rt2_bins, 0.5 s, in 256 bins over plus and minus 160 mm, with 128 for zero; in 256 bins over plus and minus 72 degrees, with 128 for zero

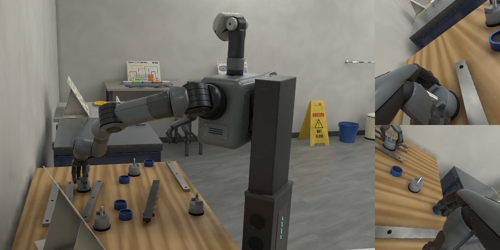R 496 -332 164, 0 0 -100, 95 30 0, 69, tips 16 4 124, 27 89 125, 6 89 124, -16 89 121. L 696 135 42, 0 0 -100, -82 57 0, 48, tips 17 -13 124, 26 -78 125, 6 -78 125, -15 -70 121. Base. Camera -602 1421 712, 50 -84 -22, -86 -52 3

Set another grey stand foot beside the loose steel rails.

0 128 128 128 128 128 128 72 128 128 128 128 128 128 128 128 128 128 128 128 129 128 125 129 128 127 167 128 128 128 128 128 128 128 128 128 128 128 128 128 128 128
